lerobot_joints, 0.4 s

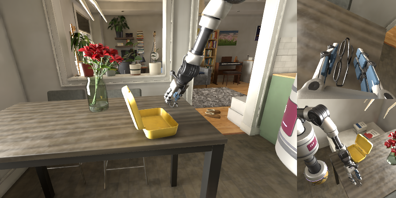R joints 10 68 89 -141 22 -21, 670 -176 47, 57 -34 -75, -52 -86 0, 52. Torso joints 231. Camera 233 571 321, 61 -73 -31, -77 -64 -2
{"j1.pos": 10.1, "j2.pos": 68.3, "j3.pos": 89.4, "j4.pos": -140.6, "j5.pos": 22.1, "j6.pos": -21.2, "grip.pos": 43, "t1.pos": 231.4}

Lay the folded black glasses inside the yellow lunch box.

{"j1.pos": 10.1, "j2.pos": 68.3, "j3.pos": 89.3, "j4.pos": -140.6, "j5.pos": 22.1, "j6.pos": -21.2, "grip.pos": 26, "t1.pos": 231.4}
